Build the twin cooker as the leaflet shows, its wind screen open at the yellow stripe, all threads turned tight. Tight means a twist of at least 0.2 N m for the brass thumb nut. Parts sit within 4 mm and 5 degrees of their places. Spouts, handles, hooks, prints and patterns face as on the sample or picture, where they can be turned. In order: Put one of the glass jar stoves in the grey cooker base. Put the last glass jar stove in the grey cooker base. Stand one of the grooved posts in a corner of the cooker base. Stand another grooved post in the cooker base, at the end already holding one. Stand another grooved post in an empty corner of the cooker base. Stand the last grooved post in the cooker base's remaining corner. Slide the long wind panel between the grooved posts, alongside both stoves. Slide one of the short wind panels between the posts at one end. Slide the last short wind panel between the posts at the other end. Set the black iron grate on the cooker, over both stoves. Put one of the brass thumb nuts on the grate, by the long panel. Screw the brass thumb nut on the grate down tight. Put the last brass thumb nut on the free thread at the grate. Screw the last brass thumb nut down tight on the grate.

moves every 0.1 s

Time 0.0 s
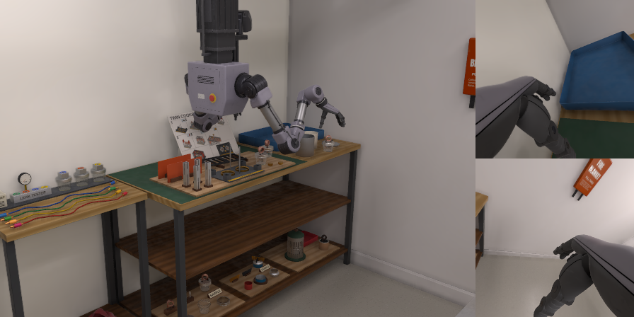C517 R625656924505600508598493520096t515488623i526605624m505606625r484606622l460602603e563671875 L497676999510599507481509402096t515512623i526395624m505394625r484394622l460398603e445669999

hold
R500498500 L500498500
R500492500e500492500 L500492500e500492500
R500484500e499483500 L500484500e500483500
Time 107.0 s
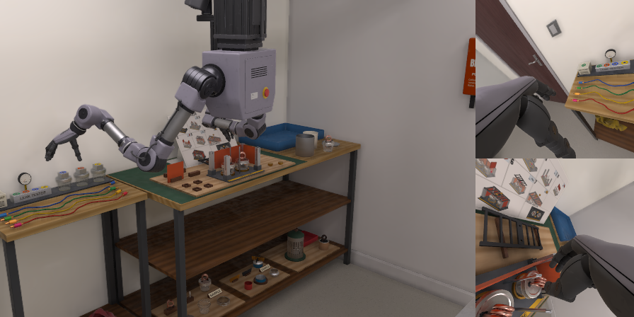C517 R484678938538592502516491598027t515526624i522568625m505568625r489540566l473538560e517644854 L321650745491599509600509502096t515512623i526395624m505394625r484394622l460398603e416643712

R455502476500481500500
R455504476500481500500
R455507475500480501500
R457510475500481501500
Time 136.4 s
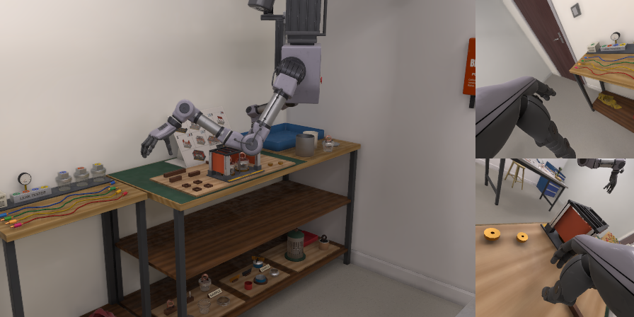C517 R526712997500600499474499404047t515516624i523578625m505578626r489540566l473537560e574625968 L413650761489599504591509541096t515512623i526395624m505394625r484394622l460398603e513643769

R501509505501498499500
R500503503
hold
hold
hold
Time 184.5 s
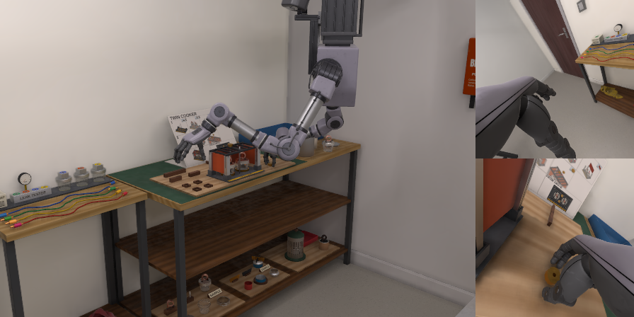C517 R546725971500600500449500586044t515517624i523577625m505577625r489540566l473538559e628646918 L450650742489599504591509541096t515512623i526395624m505394625r484394622l460398603e549643749

hold
Rt500504500i500495500m500495500
Rt500503500i500495500m500495500
Rt500503500i500495500m500495500
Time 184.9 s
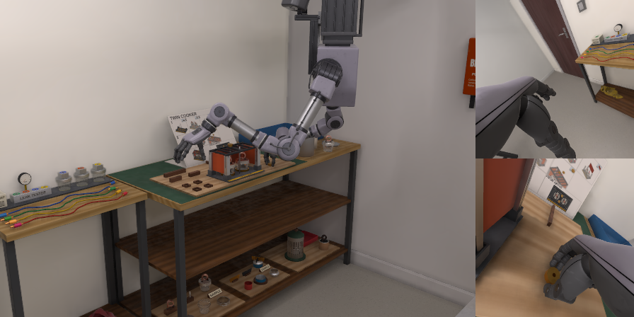C517 R546724971500600500449500586032t515523624i523570625m505570625r489540566l473538559e628646918 L450650742489599504591509541096t515512623i526395624m505394625r484394622l460398603e549643749

Rt500503500i500495500m500495500
Rt500503500i500495500m500495500
Rt500504500i500495500m500495500
Rt500499500i500500499m500495500
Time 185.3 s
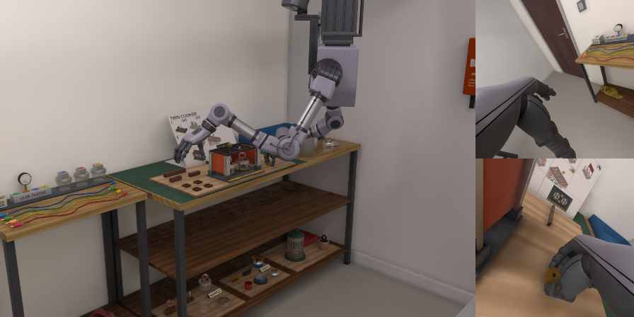C517 R546724971500600500449500586026t514524624i522565626m505565626r489540566l473538559e628646918 L450650742489599504591509541096t515512623i526395624m505394625r484394622l460398603e549643749

Rt501505499i500498499m500498499
Rt502514497i500494499m500496498r500500498l500500498
Rt501517496i499493498m500495497r500500497
R500499500t501515496r500500497l500500497
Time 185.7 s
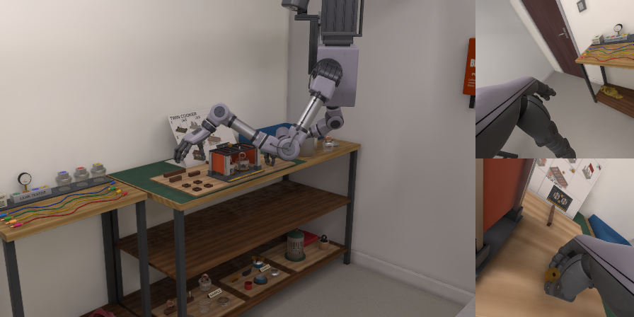C517 R546724971500600500449500586024t515526624i522565625m505564625r489540563l473538557e628646918 L450650742489599504591509541096t515512623i526395624m505394625r484394622l460398603e549643749

R500495500t501515496i499491498m500492497r500500497
R500489500t501515496r500500497l500500498
R499482500500499500500r500500497l500500498
R498475499500497500500t501516496i499490497r500501497l500500498
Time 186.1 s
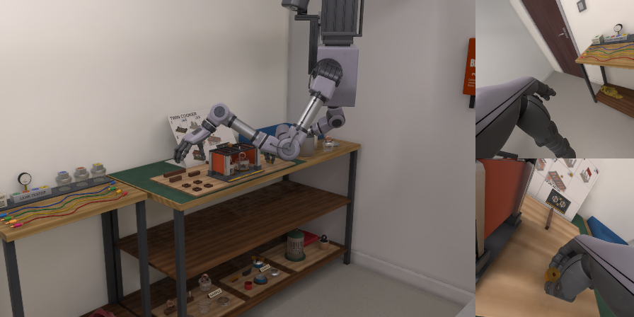C517 R546719971500600500448500586023t515526624i522565626m505564625r489540559l473538554e630644920 L450650742489599504591509541096t515512623i526395624m505394625r484394622l460398603e549643749

R495469496500492500500t502518495m500491497r500501497l500501498
R492466492500486500500t502521494i499488496m500490496l500501498
R489465490500483500500r500501498l500501498
R488465489500481500500
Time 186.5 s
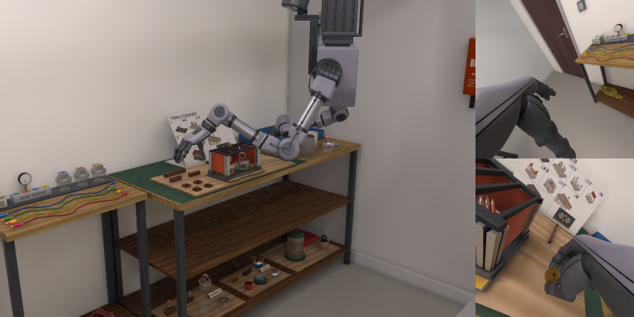C517 R542704968500600501432499573023t515526624i522564625m505564625r488542556l473539552e636638928 L450650742489599504591509541096t515512623i526395624m505394625r484394622l460398603e549643749

R488465489499481500500r500501499l500501499
R488466489499481500500
R488466489500481500500
R488468489500481500500
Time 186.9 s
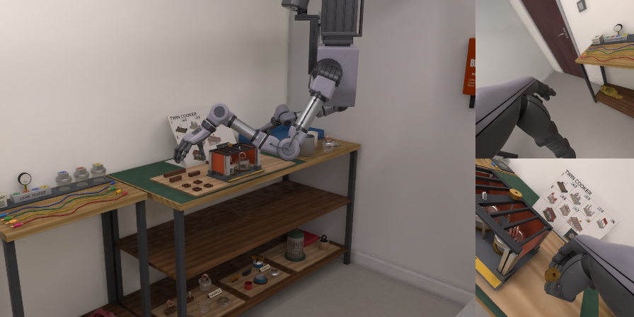C517 R537690963500600501414500552023t515526624i522564625m505564625r488543556l472540551e638626940 L450650742489599504591509541096t515512623i526395624m505394625r484394622l460398603e549643749

R487469488499481500500
R486470487499481500500
R485473485500481500500
R483478483500481500500
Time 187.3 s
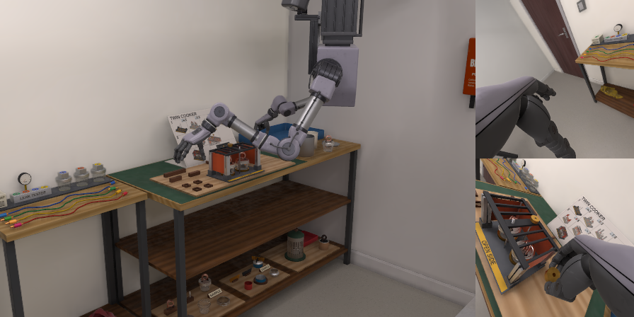C517 R531678957500600501403500526023t514526624i522564625m505564625r488543556l472540551e636611952 L450650742489599504591509541096t515512623i526395624m505394625r484394622l460398603e549643749

R479487480499482500500
R476494477499482500500
R474498473499481500500
R473499474500481500500
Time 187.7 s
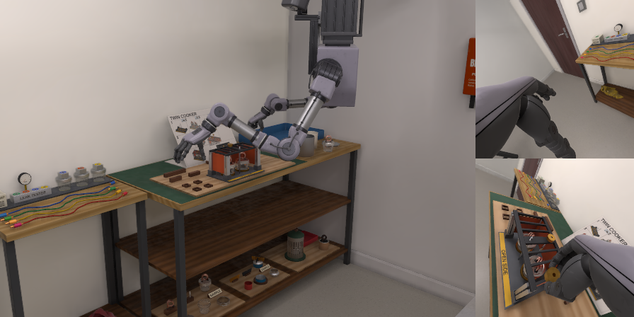C517 R521676947500600500400500499023t514526624i522564625m505564625r488543556l472540551e629623947 L450650742489599504591509541096t515512623i526395624m505394625r484394622l460398603e549643749

R473501474500481500500
R473503474500481500500
R474505474500481500500
R474507475501481500500
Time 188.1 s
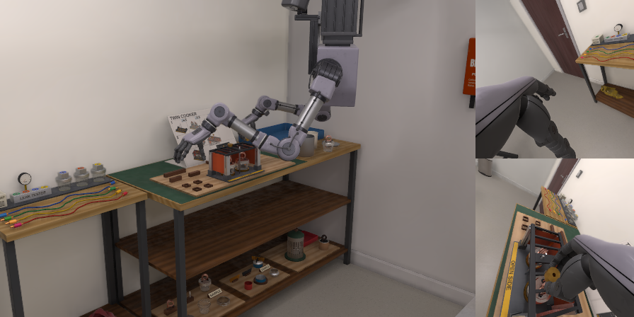C517 R510678936500600500404500472023t514526624i522564625m505564625r488543556l472540551e614639934 L450650742489599504591509541096t515512623i526395624m505394625r484394622l460398603e549643749

R475508475500481500500
R476507477500483500500
R482505483500487500500
R489504489500492500500
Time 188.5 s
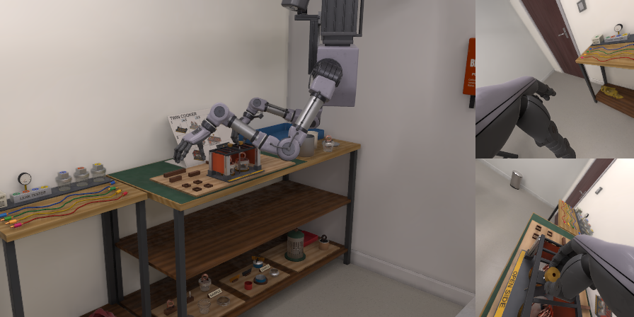C517 R501680928501600500413500451023t514526624i522564625m505564625r488543556l472540551e599646923 L449650742488599504591509541096t515512623i526395624m505394625r484394622l460398603e549643749

R496502496500496500500
hold
hold
hold
R501502500
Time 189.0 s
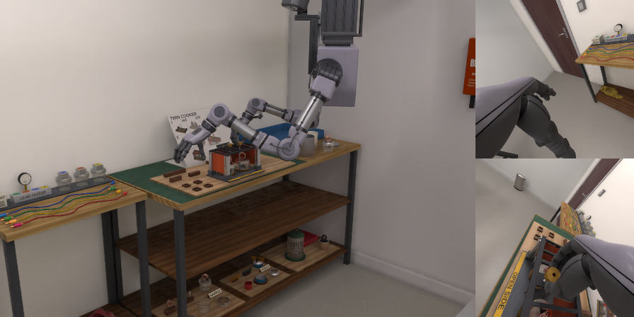C517 R500681927500600500414500449023t514526624i522564625m505564625r488543556l472540551e597646921 L450650742489599504591509541096t515512623i526395624m505394625r484394622l460398603e549643749

R501505500
R500507500
R500506500
R500506500
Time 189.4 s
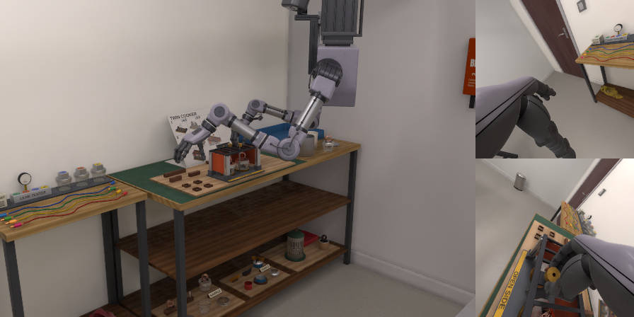C517 R500683927500600500414500449023t514526624i522564625m505564625r488543556l472540551e597647921 L450650742489599504591509541096t515512623i526395624m505394625r484394622l460398603e549643749

R500507500
R500506500
R500505500
hold
